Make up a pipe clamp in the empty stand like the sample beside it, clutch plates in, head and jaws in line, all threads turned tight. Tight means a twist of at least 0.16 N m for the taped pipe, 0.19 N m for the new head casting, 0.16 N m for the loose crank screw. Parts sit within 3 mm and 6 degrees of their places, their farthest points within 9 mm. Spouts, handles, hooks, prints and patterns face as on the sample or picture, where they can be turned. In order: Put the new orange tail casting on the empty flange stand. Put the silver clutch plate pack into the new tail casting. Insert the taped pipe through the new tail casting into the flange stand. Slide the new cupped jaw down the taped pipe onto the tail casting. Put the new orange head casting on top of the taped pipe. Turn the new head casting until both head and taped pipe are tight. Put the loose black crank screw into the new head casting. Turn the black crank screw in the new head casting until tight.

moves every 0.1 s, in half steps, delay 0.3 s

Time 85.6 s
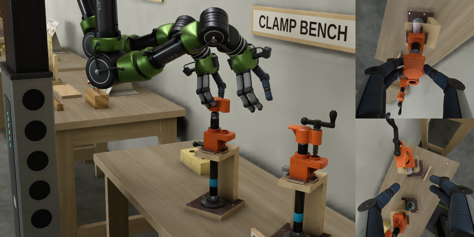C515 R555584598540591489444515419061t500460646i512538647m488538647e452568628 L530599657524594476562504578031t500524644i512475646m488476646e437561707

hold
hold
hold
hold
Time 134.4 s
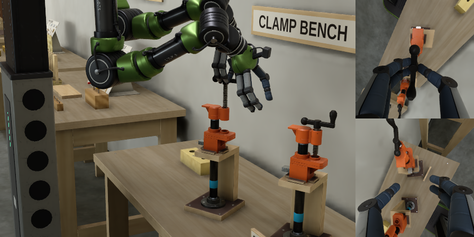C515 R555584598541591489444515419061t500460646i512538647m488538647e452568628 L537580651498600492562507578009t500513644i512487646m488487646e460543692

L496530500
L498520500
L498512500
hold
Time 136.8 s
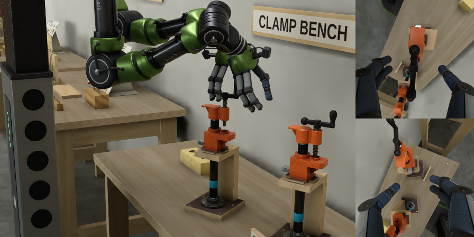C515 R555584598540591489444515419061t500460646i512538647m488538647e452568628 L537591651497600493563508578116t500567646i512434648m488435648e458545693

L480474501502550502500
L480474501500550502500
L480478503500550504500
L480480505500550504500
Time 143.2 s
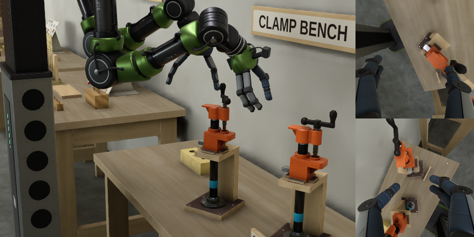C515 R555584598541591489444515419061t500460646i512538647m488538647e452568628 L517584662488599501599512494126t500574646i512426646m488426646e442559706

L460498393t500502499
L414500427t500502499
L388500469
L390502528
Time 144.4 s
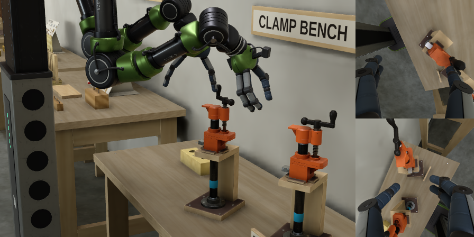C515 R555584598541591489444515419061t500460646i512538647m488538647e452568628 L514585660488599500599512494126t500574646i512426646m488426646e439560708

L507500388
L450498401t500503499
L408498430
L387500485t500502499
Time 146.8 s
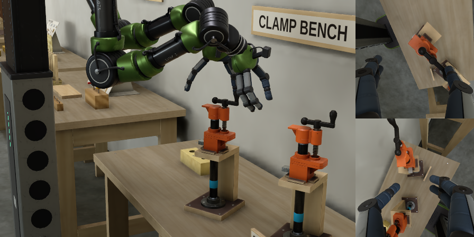C515 R555584599541591489444515419061t500460646i512538647m488538647e452568628 L526587649488599501599512498126t500574646i512426646m488426646e449553698

L504496498
L511494513
L519484525
L520472533
L512450535
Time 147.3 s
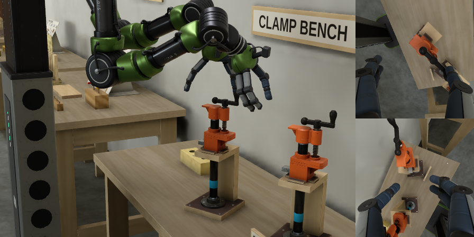C515 R555583599541591489444515419061t500460646i512538647m488538647e452568628 L526587649488599501599512498126t500575646i512426646m488426646e449553698

L496432534t500498501
L465426542
L435430550t500497501
L414440557
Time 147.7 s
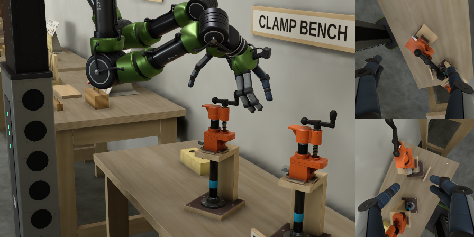C515 R555584598540591489444515419061t500460646i512538647m488538647e452568628 L530582653488599501599512495126t500578644i512426646m488426646e451553700

L411448555
L423458548
L440470537
L463482524
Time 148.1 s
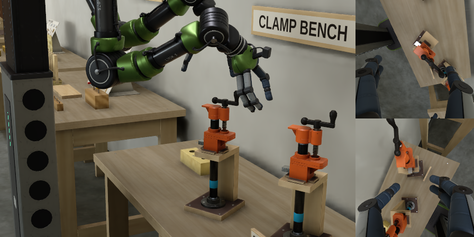C515 R555584598541591489444515419061t500460646i512538647m488538647e452568628 L521571661489599500599511495126t500575645i512426646m488426646e446557704

L479490513
hold
hold
hold
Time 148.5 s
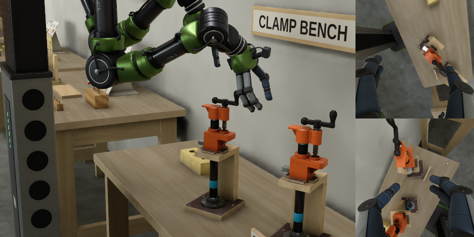C515 R555584598541591489444515419061t500460646i512538647m488538647e452568628 L512567666489599500599511494126t500575645i512426646m488426646e442559706

hold
hold
hold
hold
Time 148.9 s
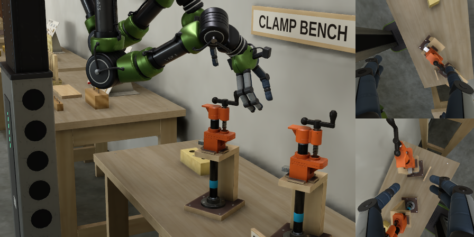C515 R555584598540591489444515419061t500460646i512538647m488538647e452568628 L511567666488599501599512495126t500575645i512426646m488426646e442559706

hold
hold
hold
hold
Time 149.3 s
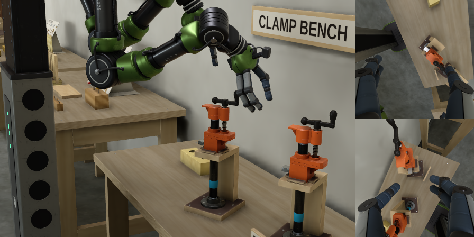C515 R555584598541591489444515419061t500460646i512538647m488538647e452568628 L511566666488599501599512495126t500575645i512426646m488426646e442559706

done
